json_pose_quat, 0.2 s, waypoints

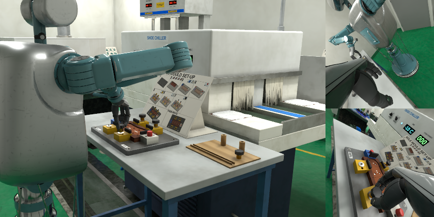R 362 -61 87, 0 0 -100, 94 33 0, 29, tips 14 25 124, 23 69 125, 6 68 125. L 419 422 153, 0 0 -100, 43 90 0, 64, tips 15 -7 124, 21 -87 126, 4 -86 125. Base. Camera -454 -997 442, 74 64 -23, 66 -75 1
{"right": {"position": [0.362, -0.061, 0.087], "rotation": [0.001, 0.577, 0.816, 0.001], "gripper": 0.029, "thumb": [0.014, 0.025, 0.124], "index": [0.023, 0.069, 0.125], "middle": [0.006, 0.068, 0.125]}, "left": {"position": [0.419, 0.422, 0.153], "rotation": [0.002, -0.221, -0.975, -0.001], "gripper": 0.064, "thumb": [0.015, -0.007, 0.124], "index": [0.021, -0.087, 0.126], "middle": [0.004, -0.086, 0.125]}, "base": [0.000, 0.000, 0.000]}

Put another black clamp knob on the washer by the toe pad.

{"right": {"position": [0.362, -0.061, 0.086], "rotation": [0.002, 0.577, 0.817, 0.000], "gripper": 0.039, "thumb": [0.015, 0.020, 0.124], "index": [0.023, 0.075, 0.125], "middle": [0.006, 0.074, 0.125]}, "left": {"position": [0.419, 0.423, 0.152], "gripper": 0.065}}
